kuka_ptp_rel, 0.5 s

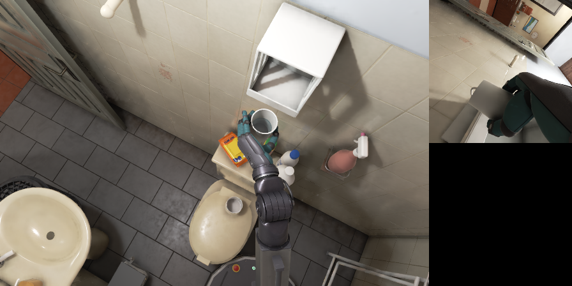R joints 57 135 204 6 -54 -88, 427 -595 1115, 2 -98 -18, 100 2 -1, 54, tips 15 11 122, 21 80 123, 4 80 123, -12 81 119, -28 100 99. Torso joints 611. Camera 407 -277 1913, 13 -25 -96, -88 -47 0

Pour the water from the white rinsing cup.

PTP_REL {A1 0.00, A2 -0.42, A3 -3.8, A4 0.04, A5 0.41, A6 -0.06}
GRIP(38.9)
SET_torso({t1 4.9})
